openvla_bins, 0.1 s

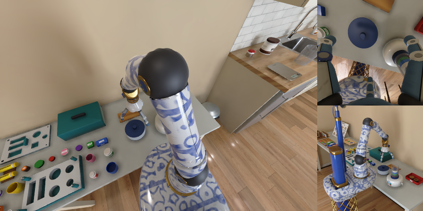R -128 59 727, 0 61 79, 96 -22 16, 142, tips 0 -89 143, 77 44 143, -77 44 143. Base. Head -17 53. Camera 829, 0 -61 -80

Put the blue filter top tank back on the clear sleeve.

121 140 140 128 113 108 255 128 128 128 128 128 128 128 128 128 128 128 128 128 128
